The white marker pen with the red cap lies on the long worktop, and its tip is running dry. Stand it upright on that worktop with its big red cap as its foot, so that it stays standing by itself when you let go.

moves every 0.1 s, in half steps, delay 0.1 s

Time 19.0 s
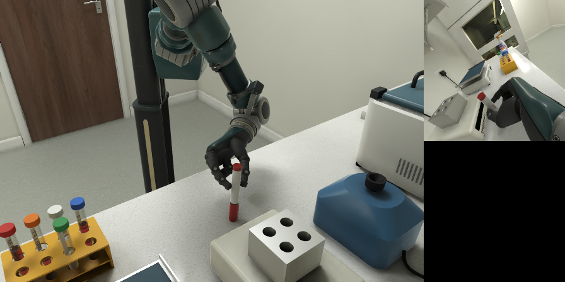C530 R511605392525537411404499473008t515530624i516562625m506545563r490543556l478542551e488521426

Rt500492501i499509501m500499504r500499503l500499503
Rm500499508r500498507l501498506
Ri500504500r500500505l500499504
Rt500498500r500500503l500500503
Rm500500502r500500502l500500502
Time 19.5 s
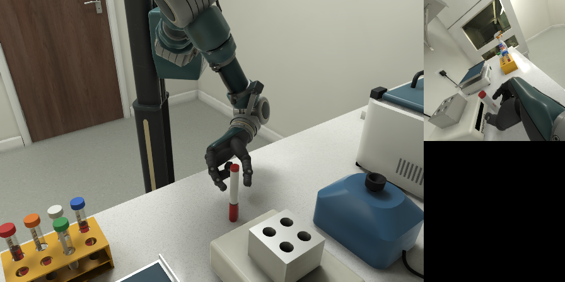C530 R511605392525537411404499473020t515522625i515572625m506543571r490541562l478540556e488521426

R498492504t500497500i500503500m500500502r500500502
R497478510t500491500i500508500m500500502r500500502
R496458515t500486500i500513500m500500502r500500502l501500501
R494434519500500500500t500489500
R494416519r500499501
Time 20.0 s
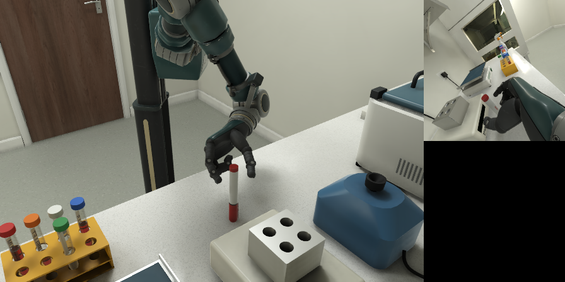C530 R511600394525537411404499472037t515511625i515583625m506543574r490541565l478540559e487518428

R493406517l500499501
R494406516e429448545
R495408513e420462539
R495414511e415480525
R497420510e428486523
